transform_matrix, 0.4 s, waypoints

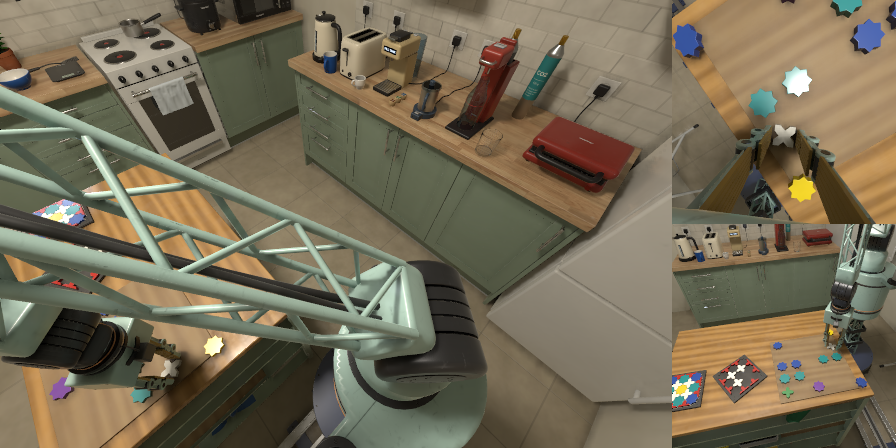R 409 416 39, 0 0 -100, 77 -64 0, 48. Base. Camera 34 161 821, 43 -40 -81, -68 -73 0
matrix: 0.638 0.770 0.001 0.409 0.770 -0.638 0.003 0.416 0.003 -0.001 -1.000 0.039; gripper: 0.048
base: 0.000 0.000 0.000

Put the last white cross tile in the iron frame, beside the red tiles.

matrix: 0.639 0.769 0.001 0.408 0.769 -0.639 0.004 0.416 0.004 -0.002 -1.000 0.039; gripper: 0.027
